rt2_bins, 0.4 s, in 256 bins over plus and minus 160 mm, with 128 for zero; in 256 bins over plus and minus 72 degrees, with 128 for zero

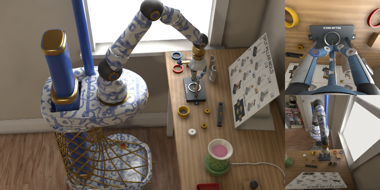R 481 116 99, 1 2 -100, 50 87 2, 0, tips 0 -7 147, 8 5 147, -7 4 147. Base. Camera 179 -1242 1537, 1 66 -75, 100 -4 -2

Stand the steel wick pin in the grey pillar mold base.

0 128 128 128 128 128 128 239 128 122 128 133 131 128 123 131 128 128 128 128
